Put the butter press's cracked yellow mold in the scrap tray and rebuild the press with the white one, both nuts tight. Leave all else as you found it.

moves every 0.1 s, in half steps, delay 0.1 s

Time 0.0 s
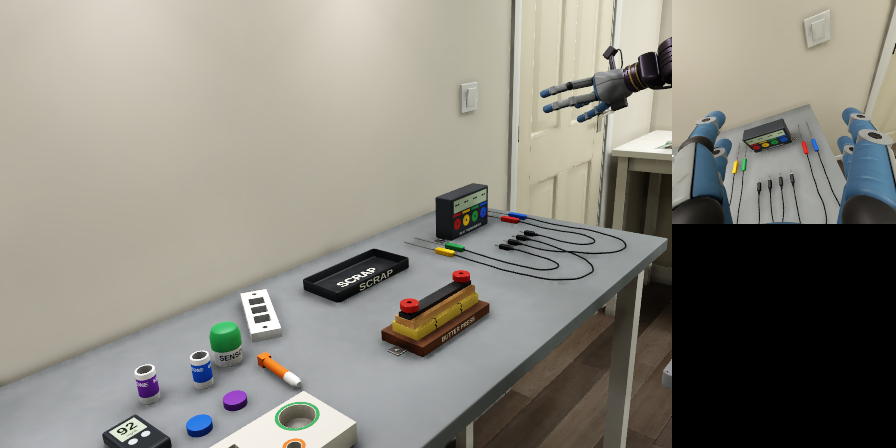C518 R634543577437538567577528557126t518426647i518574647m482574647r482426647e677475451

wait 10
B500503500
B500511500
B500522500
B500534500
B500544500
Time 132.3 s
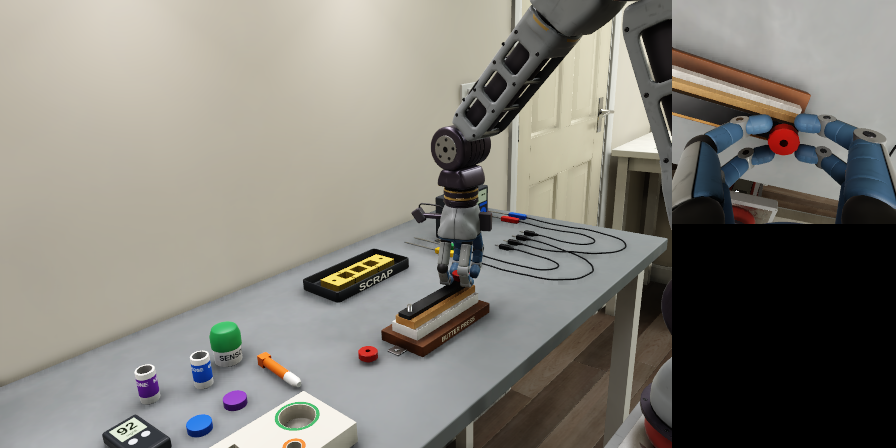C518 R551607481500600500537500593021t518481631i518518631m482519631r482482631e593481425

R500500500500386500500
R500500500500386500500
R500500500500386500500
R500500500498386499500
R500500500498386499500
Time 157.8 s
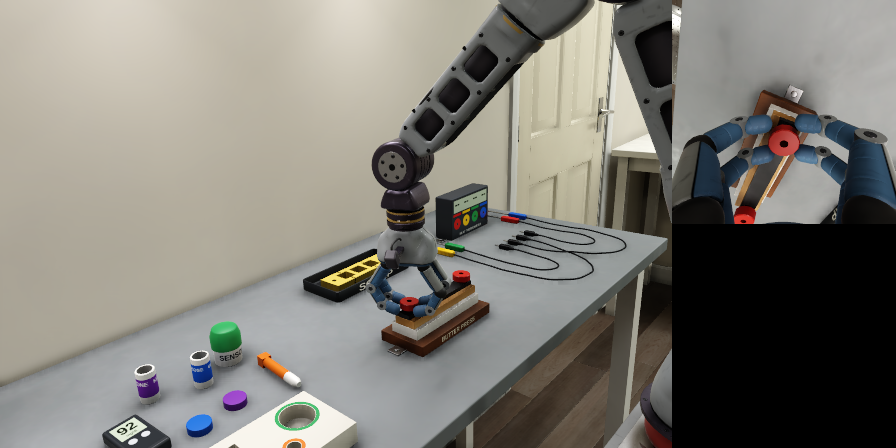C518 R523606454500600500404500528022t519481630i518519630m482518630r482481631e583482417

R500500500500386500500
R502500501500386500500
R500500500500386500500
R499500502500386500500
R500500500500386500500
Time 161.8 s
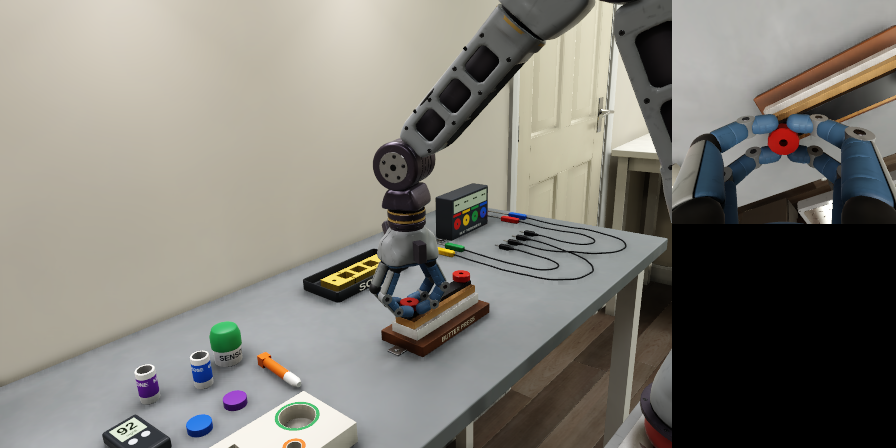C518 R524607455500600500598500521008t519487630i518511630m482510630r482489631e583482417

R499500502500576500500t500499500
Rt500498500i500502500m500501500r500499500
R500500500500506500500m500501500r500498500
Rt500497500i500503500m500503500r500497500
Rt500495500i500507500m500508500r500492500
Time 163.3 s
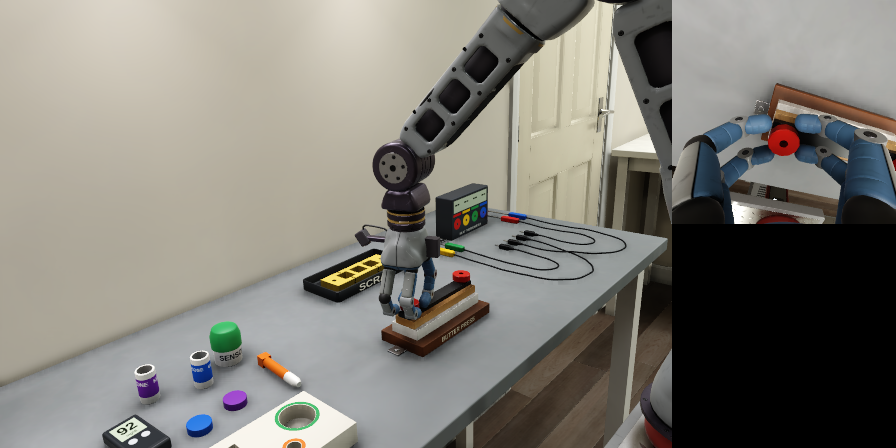C518 R523607455500600500539500592022t519481630i518519631m482519630r482481631e583482417

R500500500498386499500
R500500500498386499500
R500500500500386500500
R500500500500386500500
R500500500500386500500
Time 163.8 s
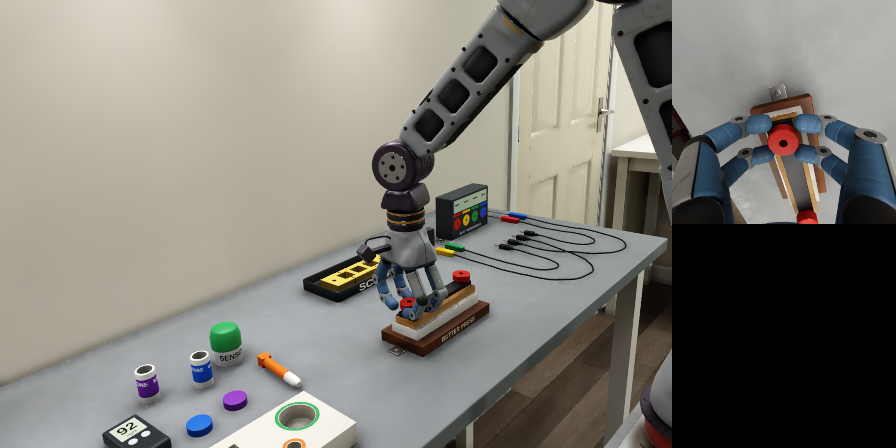C518 R523607455500600500440500580022t519481630i518519631m482519630r482481631e583482417

R500500500500386500500
R500500500500386500500
R500500500498386499500
R500500500498386499500
R500500500500386500500
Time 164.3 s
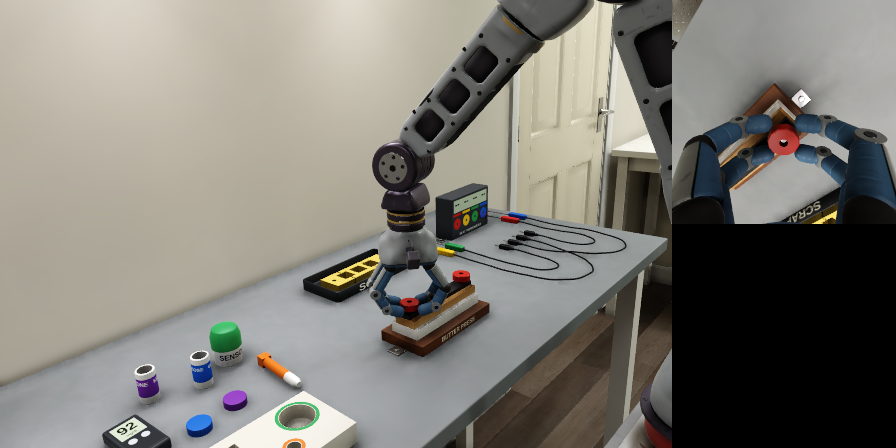C518 R523607455500600500401500489022t519481630i518519631m482519630r482481631e583482417

R500500500500386500500
R500500500500386500500
R500500500500386500500
R500500500500386500500r500501500
R500500500500386500500t500504500i500496500m500496500r500504500
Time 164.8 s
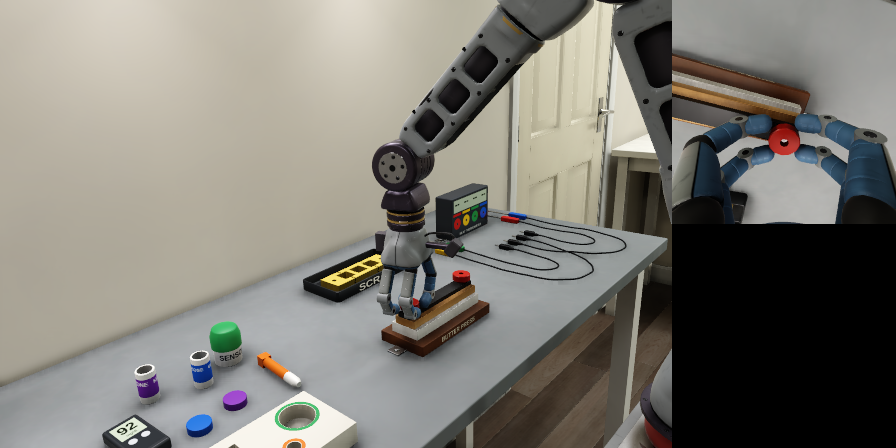C518 R523607455500600500459500409022t519481630i518519631m482519630r482481631e583482417

R500500500500386500500i500495500m500495500r500505500
R500500500500386500500t500504500i500495500m500495500r500505500
R500500500498388499500t500503500i500495500m500495500r500504500
R500500500498428499500t500503500m500499500r500503500
R500500500500484500500t500499500i500499500m500499500r500501500
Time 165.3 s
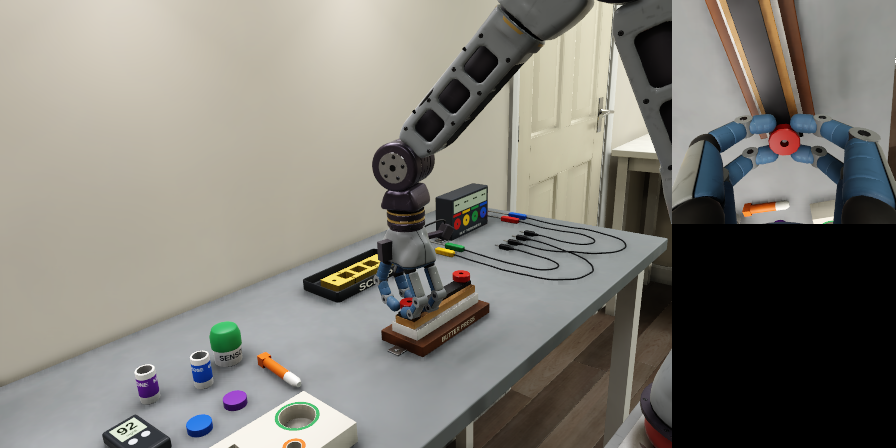C518 R523607455500600500558500418013t519486630i518514631m482514631r482486631e583482417

R500500500502542501500t500502498i500493496m500494496r500507496
R500500500500584500500t500506495i500487492m500487492r500513492
R500500500500606500500t500509494i500484490m500484490r500516490
R499498502500612500500t500506496i500487492m500488493r500513492
R499498502500612500500t499506498i500488494m500488495r500512494
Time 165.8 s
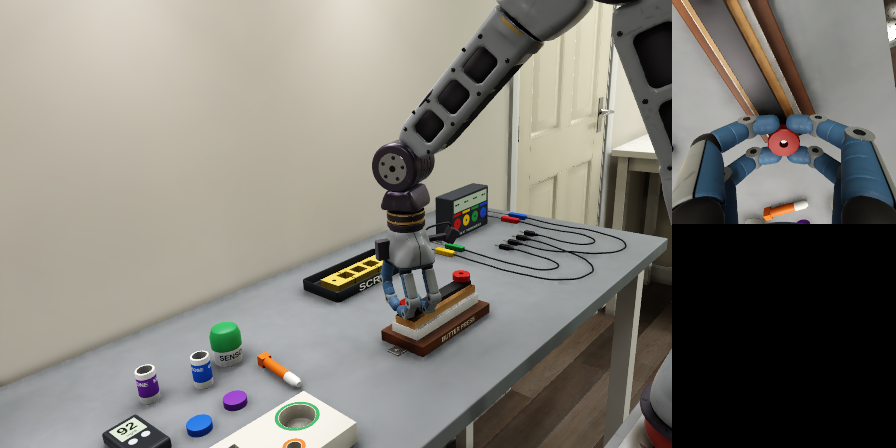C518 R523607455500600500521500402005t519489628i518510629m482510628r482490629e583482417

R499496502500612500500t499505499i500490495m500491496r500510495
R502496501500612500500t500503499i500492496m500492497r500508496
R500498500500612500500t500502499i500494497m500494497r500506497
R500498500500612500500t500501499i500496498m500496498r500504498
R502498501500612500500t499500500i500497499m500497499r500503499
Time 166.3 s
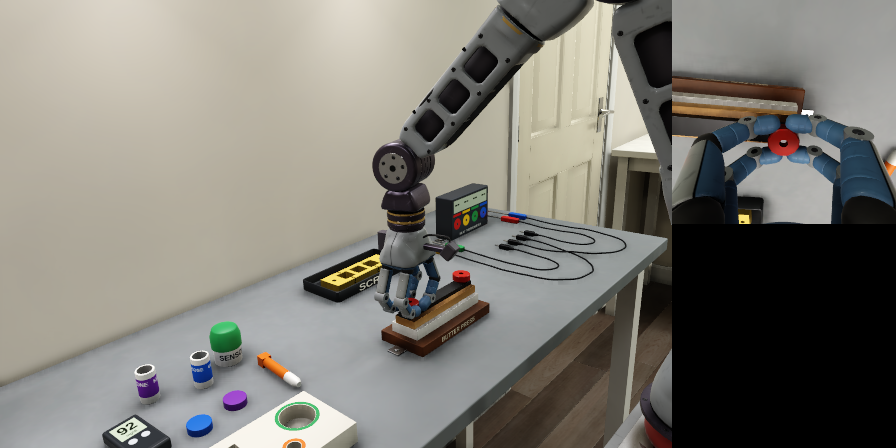C518 R523607455500600500428500431005t519489629i518510630m482510630r482491630e583482417

R502500501500612500500i500498499m500498499r500502499
R502500501500614500500t500499500i500498499m500498499
R500500500500614500500i500498499m500499499r500501499
R500500500500612500500
R500500500500612500500
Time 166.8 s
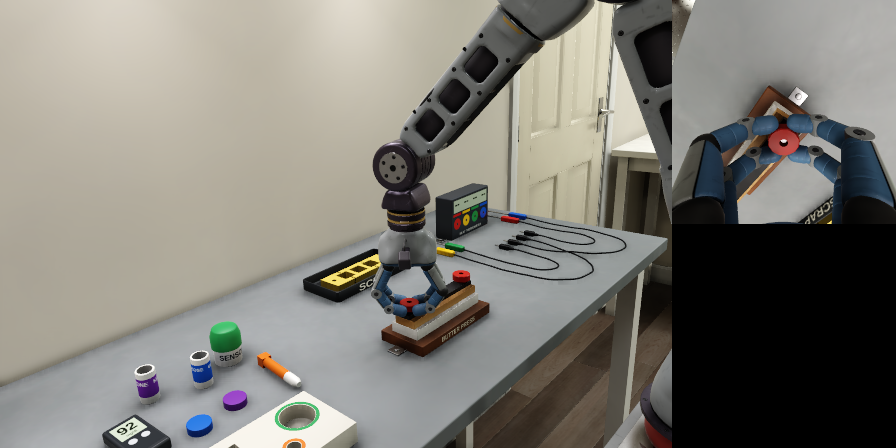C518 R523607455500600500403500526008t518487630i518511631m482511630r482490630e583482417

R500500500500612500500t500501500i500497498m500497499r500503499
R500500500500612500500t500502499i500496497m500496498r500504498
R500500500500612500500
R500500500500612500500i500496498r500505498
R500500500500612500500
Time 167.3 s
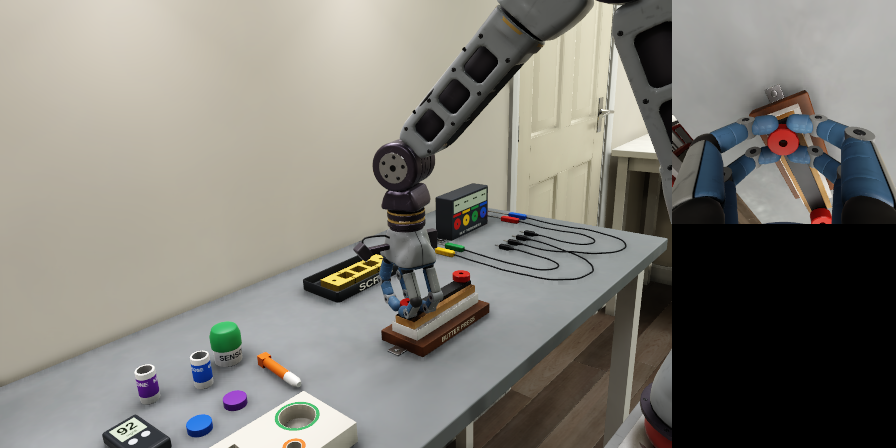C518 R524607455500600500471500596007t518487630i518511630m482510630r482489630e583482417

R500500500500612500500t500502500
R500500500501612498500
R500500500501612498500
R498500499500612500500m500497499r500504498
R498500499502612501500t500501500i500497499r500503499
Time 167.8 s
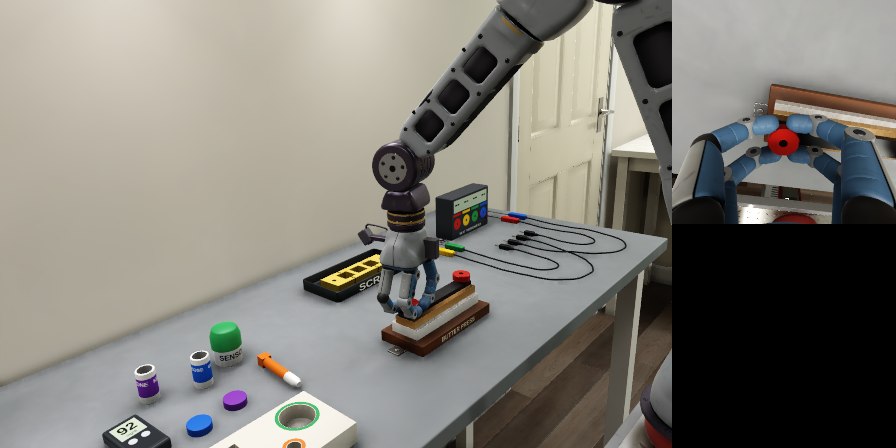C518 R524607455500600500566500575007t518488630i518511630m482510630r482490630e583482417

R500500500500614500500m500498499
R500500500500614500500i500499500m500499500r500501500
R499500502500610500500t500500499i500500499m500500499r500500499
R499500502501578498500t500499500m500501500r500499500
R500500500501536498500i500501500
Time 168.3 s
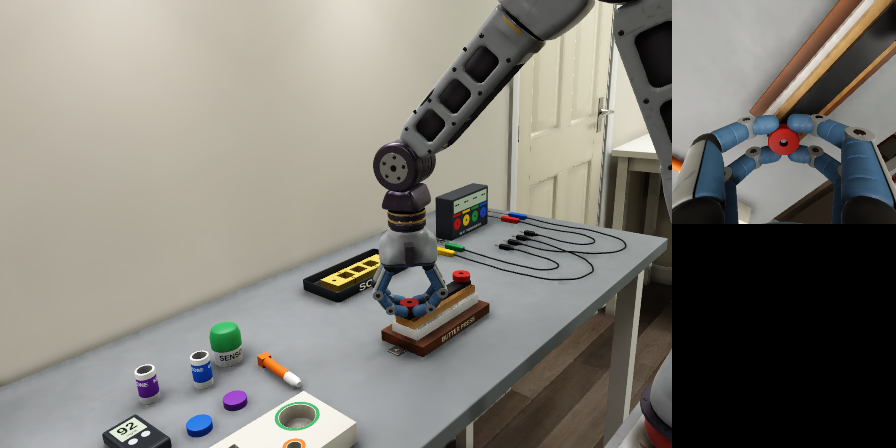C518 R524607455500600500598500483008t518488630i518511631m482511630r482489631e583482417

R500500500t500498500i500501500m500501500r500499500
Rt500497500i500502500m500502500r500497500
Rt500493501i500507500m500507500r500492500
R500500500500476500500i500507500m500508500r500491500
R500500500500432500500t500497500i500507499r500492500
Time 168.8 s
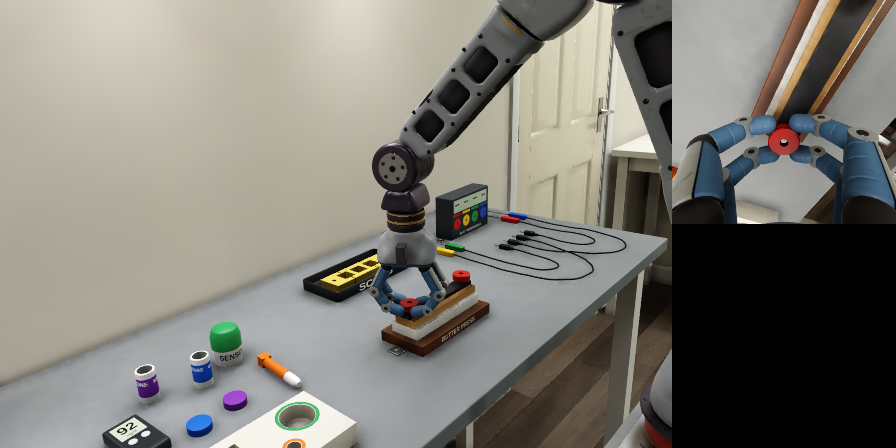C518 R524607455500600500595500467015t518484630i518514631m482514630r482486631e583482417

R500498500500400500500i500502500m500502500r500498500
R500498500498388499500t500501500r500501500
R500500500498388499500i500499500
R500502500499388502500i500499500
R500500500499386502500
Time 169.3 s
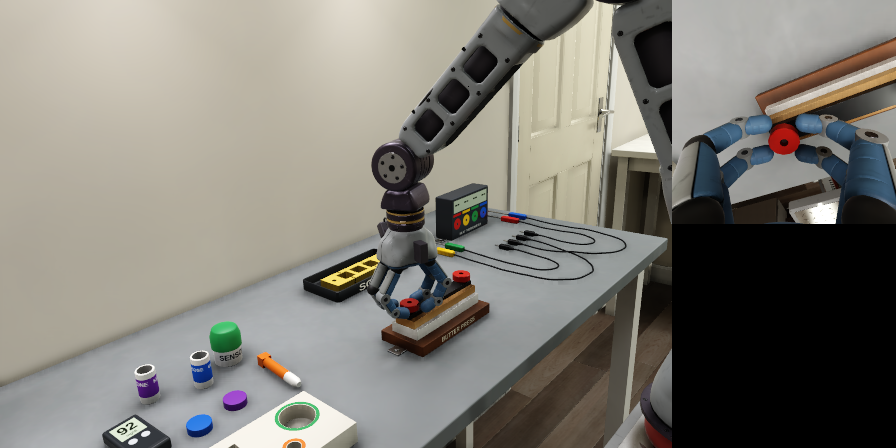C518 R523607455501600500588499548023t518481631i518520631m482519630r482481631e583482417

R500500500500386500500i500499500
R500500500500388500500
R500500500500388500500
R500500500500386500500
R500500500500386500500
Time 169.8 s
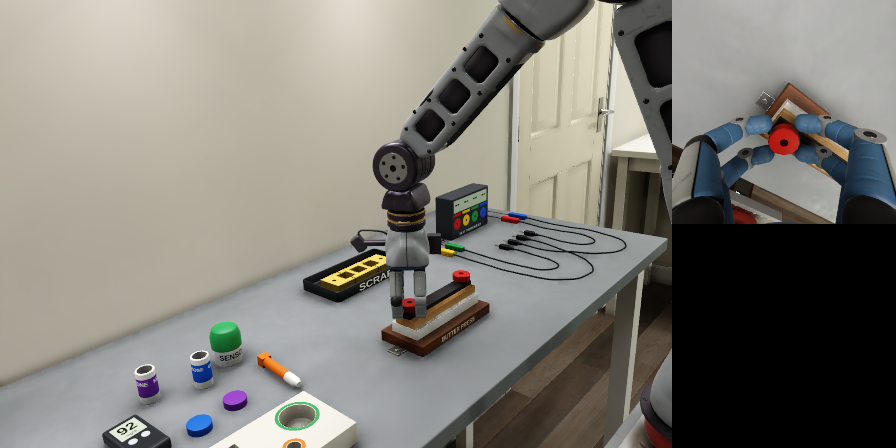C518 R524607455500600500505500600021t518481631i518519630m482519630r482481630e583482417

R500500500498388499500
R500500500498388499500
R500500500500386500500
R500500500500386500500
R500500500500388500500
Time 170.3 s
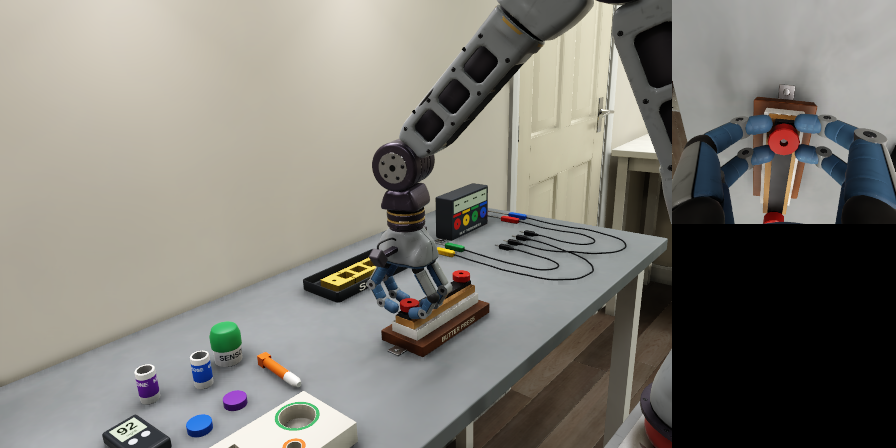C518 R524607455500600500417500555021t518481631i518518630m482519630r482481630e583482417

R500500500500388500500
R500500500500388500500t500503500i500497500m500497500r500503500
R500500500498386499500t500505500i500495500m500495500r500505500
R500500500498386499500r500505500
R500500500500388500500t500504500i500495500m500495500r500505500
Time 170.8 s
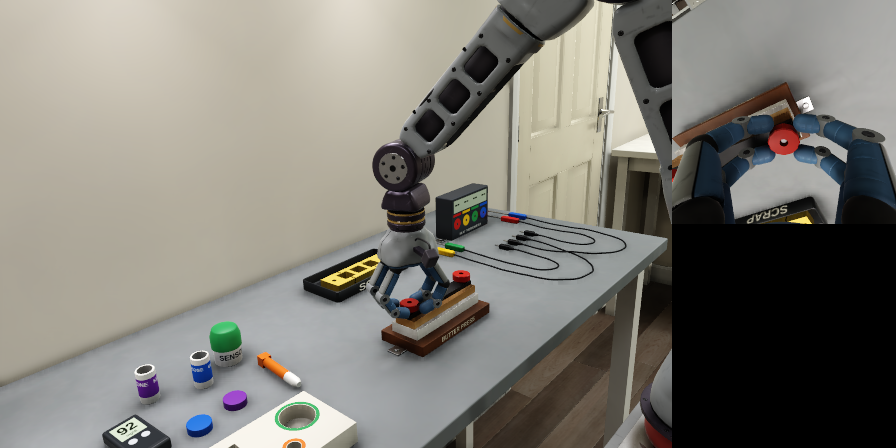C518 R523607455500600500410500457017t518484631i518516630m482517630r482483631e583482417

R500500500500418500500t500503500i500496500m500495500r500504500
R500500500500472500500t500501498i500495497m500495498r500505497
R500500500500530500500t500508494i500485490m500485491r500516490
R500500500500578500500t500511492i500481487m500482487r500519487
R500500500500606500500t500510493i500484489m500484489r500516489
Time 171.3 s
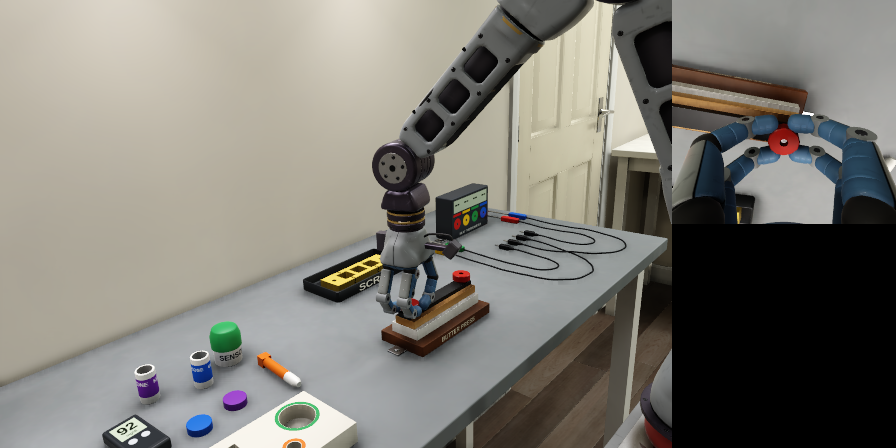C518 R523607455500600500438500421007t518488629i518511629m482511629r482489629e583482417

R500498500500614500500t500506496i500488492m500489493r500512492
R500496500500614500500i500489493
R500496500500614500500
R500496500502614501500t500505497i500490494m500491495r500510494
R500496500502614501500t500504498i500492495m500492496r500509495
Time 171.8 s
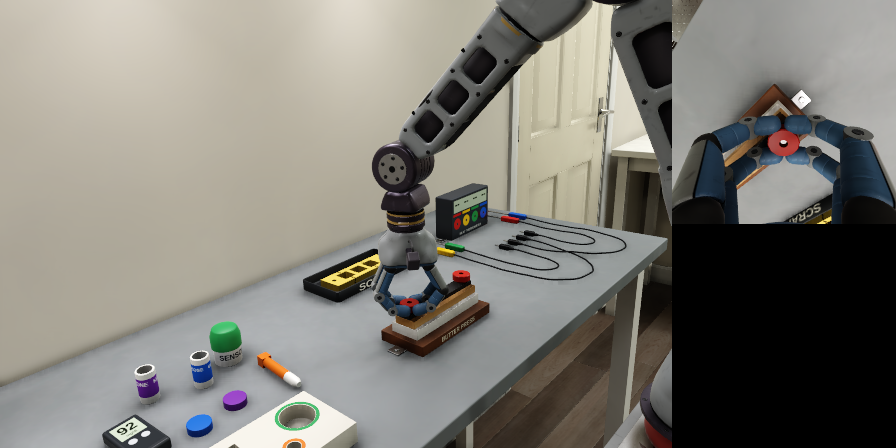C518 R523607455500600500400500509003t518490628i518509628m482509628r482491628e583482417

R500498500500616500500t500503498i500493496m500494496r500508496
R500498500500616500500t500502498i500494496m500494496r500507495
R500498500500614500500i500494497m500495497r500506496
R500498500500614500500i500495497
R500498500500614500500t500502499
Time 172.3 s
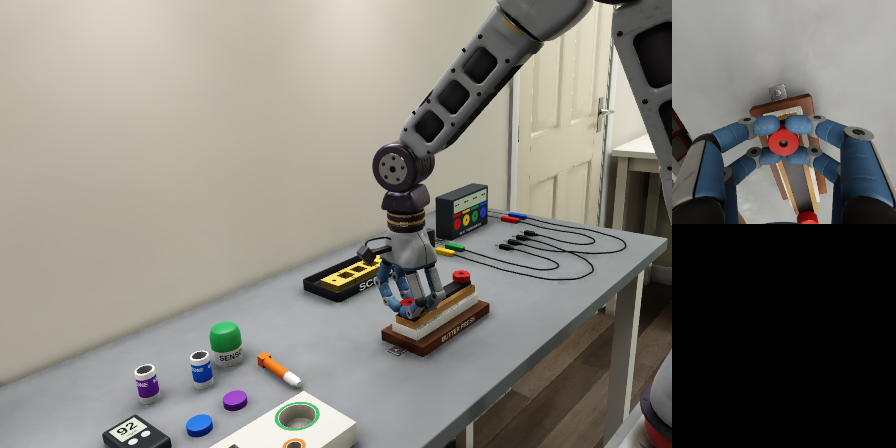C518 R523607455500600500458500591004t518489628i518509628m482509628r482490629e583482417

R500498500500614500500m500496497r500506496
R500498500500614500500t500501499i500496498m500497498r500505497
R500498500501616498500i500497498r500504497
R500498500501616498500t500505499i500494498m500493497r500507497
R500498500500614500500t500507498i500492497m500490496r500509496
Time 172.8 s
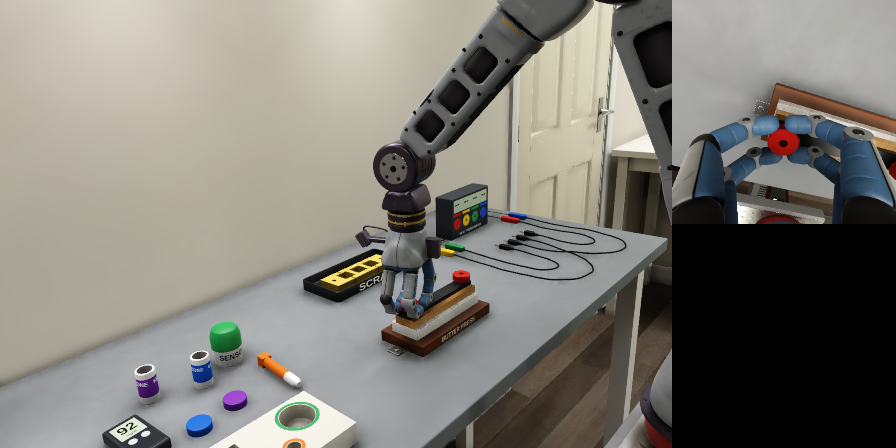C518 R524607455500600500557500582005t519488628i518509628m482510628r482491629e583482417

R500498500502608501500t500508497i500491495m500488494r500510495
R500498500501598498500
R500500500500584500500t500507497i500493496m500490495r500508496
R500498500500572500500t500505498i500495497m500492497r500505497
R500498500500562500500t500503499i500498499m500494498r500502499
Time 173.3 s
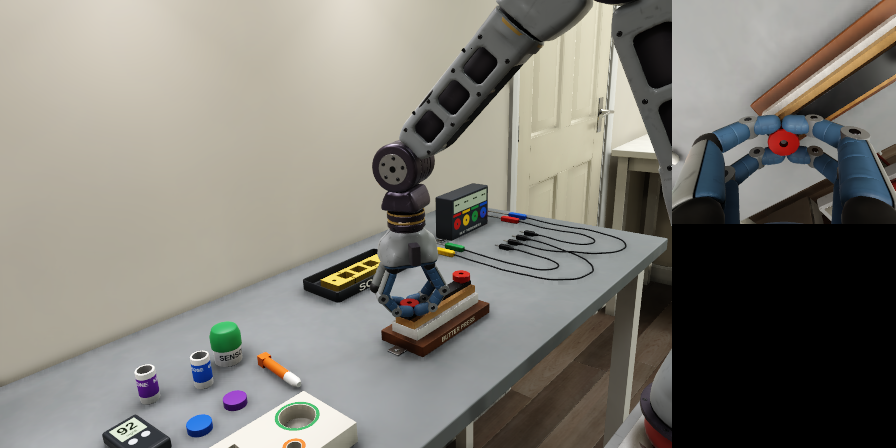C518 R524607455500600500600500506000t519490629i518506628m482510629r482494628e583482417

R500498500500552500500t500503499i500500499m500496499r500501499
R499498502500538500500t500502499i500501500m500497499r500499500
Rt500502500i500502501m500497500
R500500500500510500500t500501500m500498500r500498501
Ri500502501
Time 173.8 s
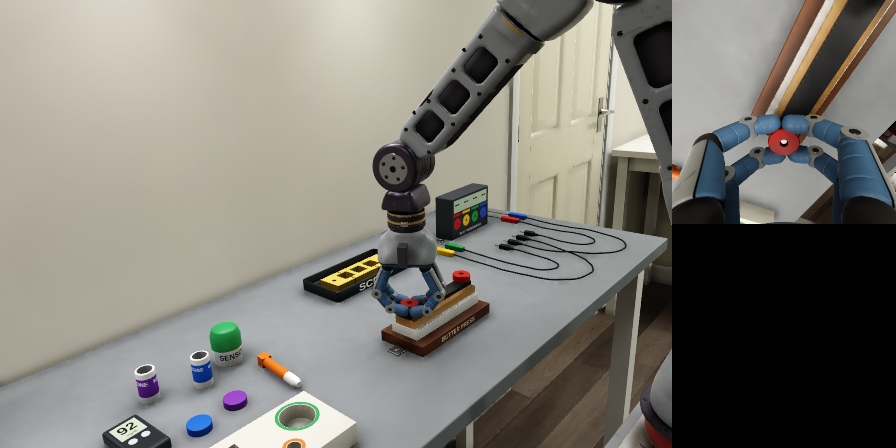C518 R524607455500600500596500471001t519489630i518506629m482511630r482494629e583482417

Ri500503501r500497501
Rt499500500i500504501m500499500r500496501
Rt500496500i500508501m500503500r500492501
Rt500492500i500513501m500508500r500487501
Rt500491501i500515502m500509501r500486502
Rt500492501i500517503m500509501r500484503
Rt500497500m500505500
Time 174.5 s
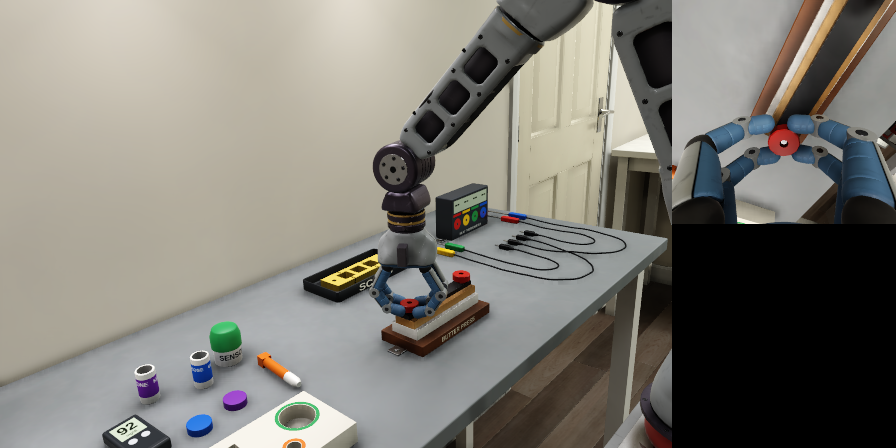C518 R524607455500600500595500470017t519482631i518515630m482517630r482485630e583482417

Ri500502500m500502500r500497500
hold
Rr500501500
Rr500501500
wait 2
R500480500t500496500i500503500m500503500r500497500
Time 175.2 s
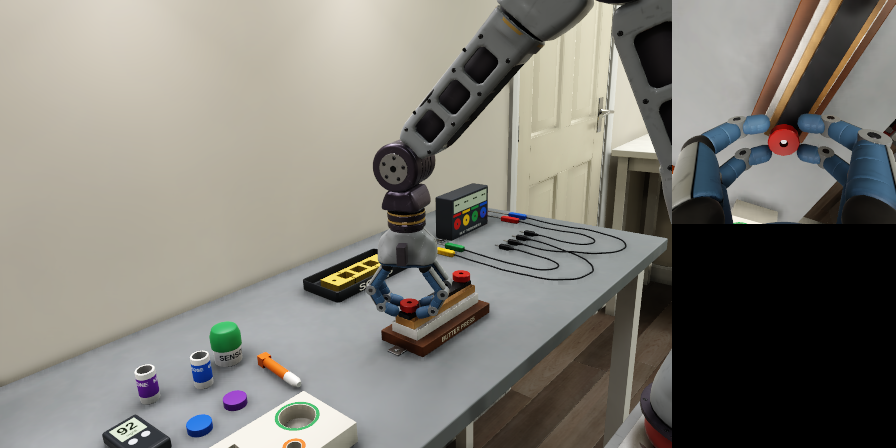C518 R524607455500600500595500468027t519479631i518522631m482521631r482479631e583482417

R500458500502500501500t500493500i500507500m500507500r500493500
R500432500512496513500t500489501i500510500m500510500r500490500
R497418501522490526500t500489504i500511504m500512504r500488504
R497416503533486536500t500491507i500511508m500511508r500489508
R492426505539484543500
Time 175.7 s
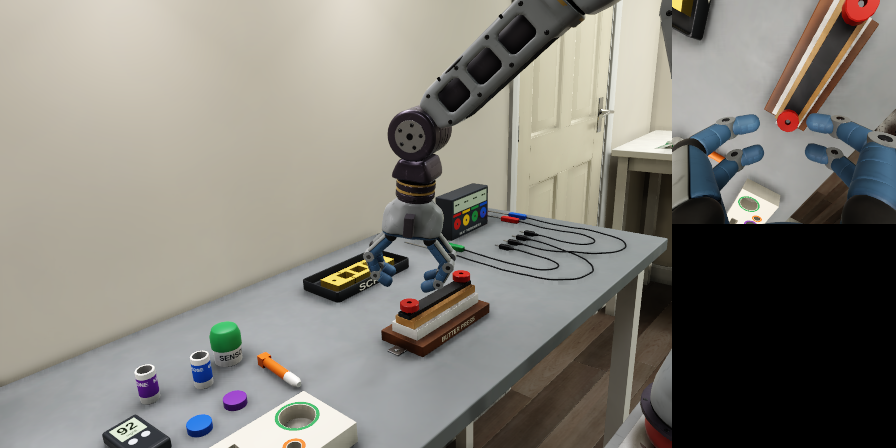C518 R523592455487599511595516473050t519467633i518532633m482533633r482468633e595478409

R486430508541482548500
R483434511541482550500
R480438512539484548500
R482440512535486544500
R483452511524488531500t500499500
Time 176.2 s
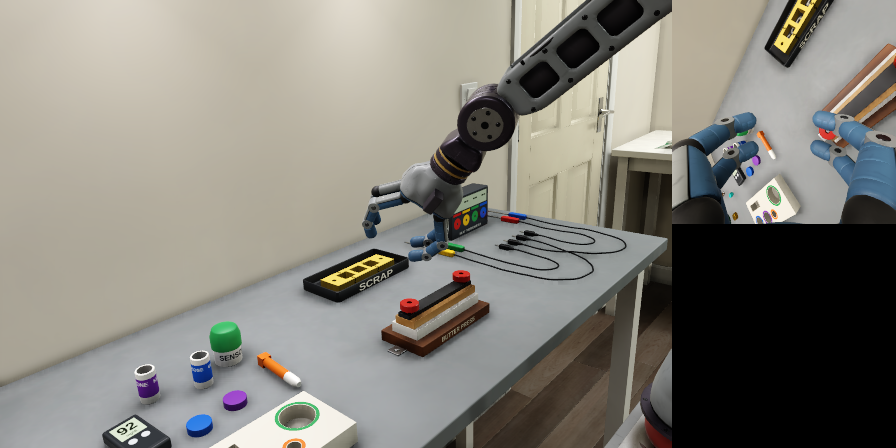C518 R518574458445575538581559501059t519464638i518538639m482538639r482462639e618475395

R487464510514494518500t500498501
R491482507
R499492504501500503500
hold
hold
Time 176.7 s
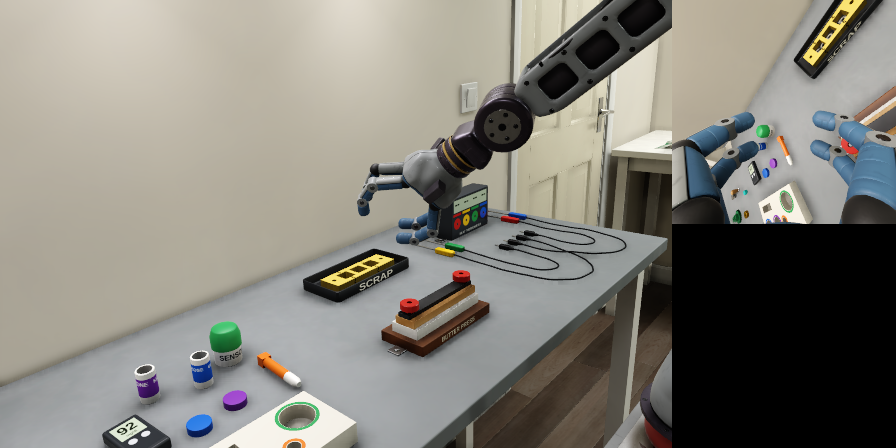C518 R515567460435564541573568509061t519462639i518538639m482538639r482462639e623476392

hold
hold
hold
hold
hold
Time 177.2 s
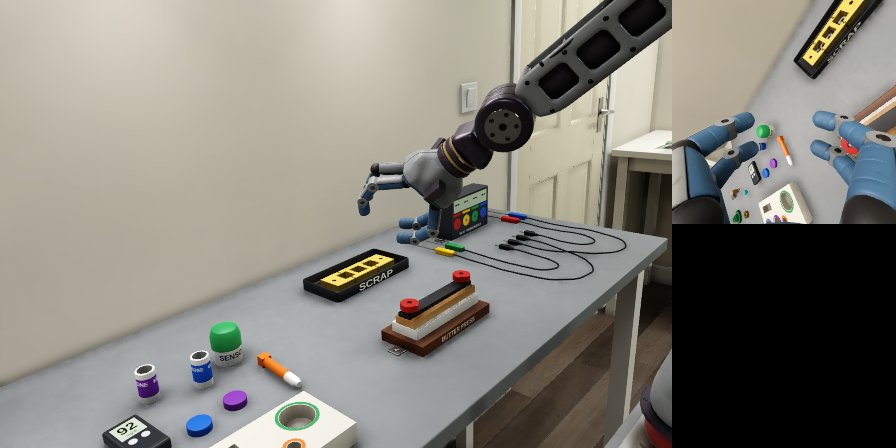C518 R515567460435564541573568509061t519462639i518538639m482538639r482462639e623476392

hold
hold
hold
hold
hold
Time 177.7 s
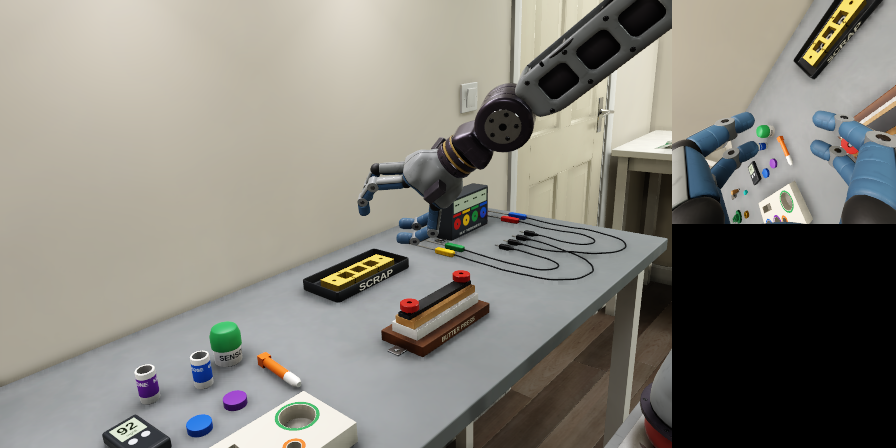C518 R515567460435564541573568509061t519462639i518538639m482538639r482462639e623476392

done
